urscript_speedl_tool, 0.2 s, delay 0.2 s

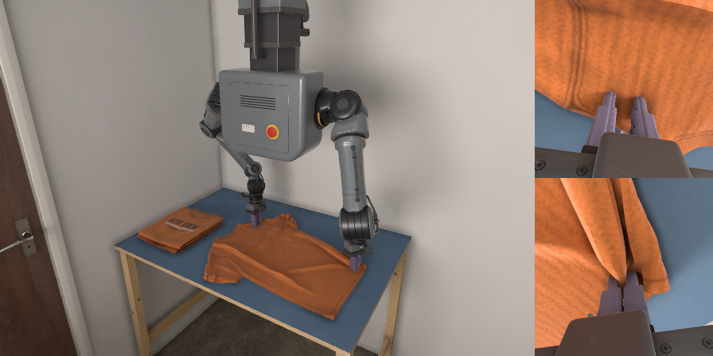R 344 874 1223, 1 100 0, 91 -1 42, 7. L -67 878 1604, 0 100 0, -68 0 -73, 20. Base. Camera 892, 0 37 93, 100 1 0

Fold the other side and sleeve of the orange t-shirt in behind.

speedl(in_tool([0.001, 0.006, 0.002, 0.00, 0.00, 0.00]), a=5) # right
rq_move(234) # right
speedl(in_tool([0.000, 0.000, 0.000, 0.00, 0.00, 0.00]), a=5) # left
rq_move(200) # left
set_base([0.000, 0.000, 0.00])
